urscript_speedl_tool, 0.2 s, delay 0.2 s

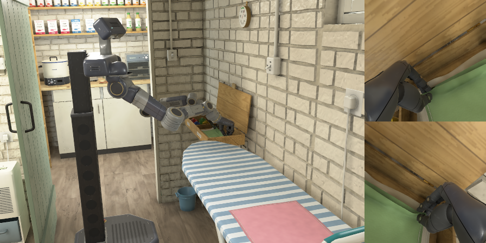R 248 620 1932, 14 98 13, 96 -17 23, 0, tips 17 32 124, 24 45 124, 6 42 123, -10 43 56, -22 42 51. L 200 621 2124, 19 98 -6, -96 17 -23, 0, tips 14 -33 123, 19 -46 124, 6 -50 122, -10 -43 56, -22 -42 51. Base. Camera 651, -1 26 96, 100 3 0

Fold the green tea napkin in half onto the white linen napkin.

speedl(in_tool([0.000, 0.000, 0.000, 0.00, 0.00, 0.00]), a=5) # right
rq_move(188) # right
set_thumb([0.000, -0.008, -0.003]) # right
set_index([-0.010, 0.025, -0.004]) # right
set_middle([-0.001, 0.017, 0.000]) # right
set_ring([0.000, 0.002, 0.012]) # right
set_little([0.000, 0.002, 0.010]) # right
speedl(in_tool([0.000, 0.000, 0.000, 0.00, 0.00, 0.00]), a=5) # left
rq_move(190) # left
set_thumb([-0.001, 0.005, 0.001]) # left
set_index([0.012, -0.017, -0.003]) # left
set_middle([0.000, 0.000, 0.000]) # left
set_ring([0.001, 0.006, 0.022]) # left
set_little([0.006, 0.010, 0.017]) # left
set_base([0.000, 0.000, 0.00])
